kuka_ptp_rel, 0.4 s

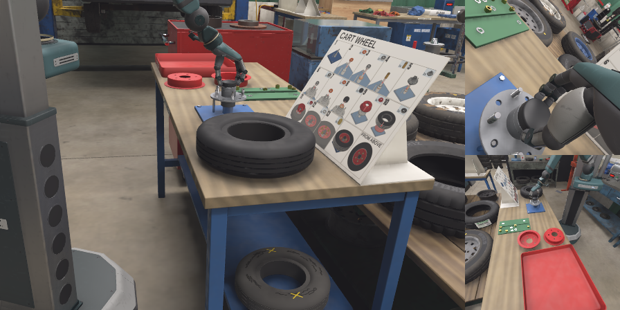R joints 56 40 106 -5 -1, 409 -483 924, 1 -4 -100, 58 -81 3, 45, tips 15 16 124, 24 76 126, 6 76 125. Torso joints 684. Base. Camera -992 -846 1261, 90 22 -39, 25 -97 5

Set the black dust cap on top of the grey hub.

GRIP(58.3)
SET_thumb({thumb_x -0.9, thumb_y -6.5, thumb_z 0.0})
SET_index({index_x 0.2, index_y 9.8, index_z -0.1})
SET_middle({middle_x 0.0, middle_y 8.7, middle_z 0.2})
